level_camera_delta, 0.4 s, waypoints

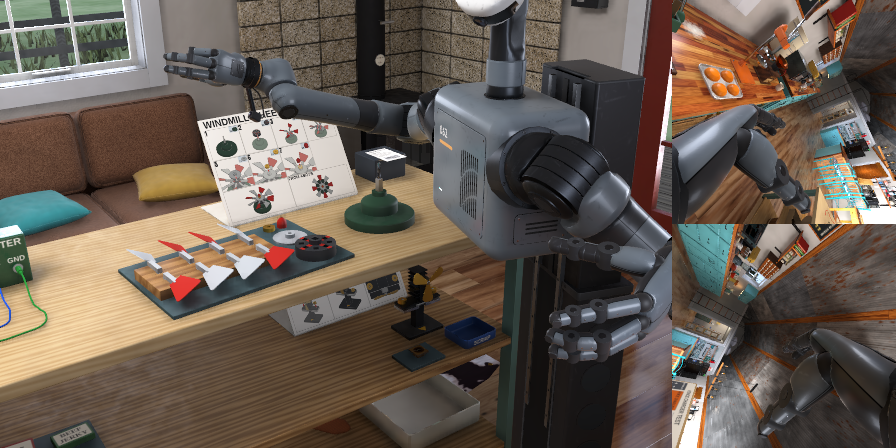R -333 284 1566, -99 -12 7, -2 -36 -93, 96, tips 17 -13 122, 29 106 123, 6 107 125, -13 40 67. L 223 364 708, -98 1 22, 21 -34 92, 96, tips 17 13 122, 29 -106 124, 6 -107 125, -18 -107 121. Base. Camera 772, -1 38 93, 100 3 0

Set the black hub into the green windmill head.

R497607639473536436500t500500500i500500500m500500500r500500501 L500500500 B500500500
